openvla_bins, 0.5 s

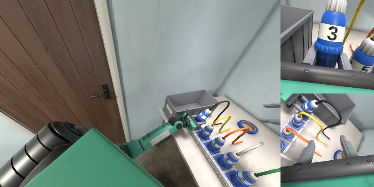R 547 85 404, -9 17 98, 46 -87 19, 60. L 429 181 655, 97 -7 24, 22 64 -73, 42. Base. Camera 1493, 0 -76 -65

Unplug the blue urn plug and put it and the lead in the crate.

129 128 129 128 128 128 138 129 113 116 127 128 127 82 128 128 128
